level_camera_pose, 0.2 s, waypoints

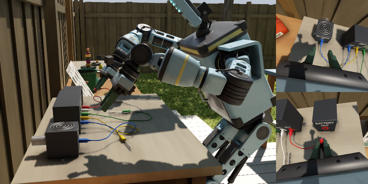R -212 339 1430, -57 78 -26, -38 3 92, 12. L -111 271 883, -61 79 -11, -17 1 99, 40. Base. Camera 1281, 0 25 97, 100 0 0
R447585608443578474462503592012 L472568471439579489483501599040 B500500500

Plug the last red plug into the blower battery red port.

R444586607440579485478502597000 L472568471439579490483500599040
